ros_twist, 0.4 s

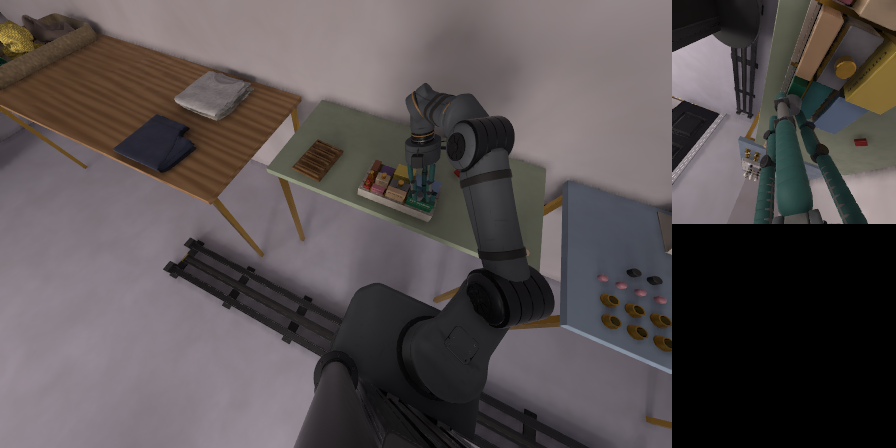R 531 116 107, -23 -37 -90, 46 77 -44, 34. Base. Camera -2 196 753, 42 20 -89, 43 -90 0

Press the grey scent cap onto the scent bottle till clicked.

twist: {linear: {x: 0.001, y: 0.004, z: 0.022}, angular: {x: 0.01, y: -0.02, z: -0.04}}
gripper: {position: 0.027}
cmd_vel: {linear: {x: 0.000, y: 0.000}, angular: {z: 0.000}}
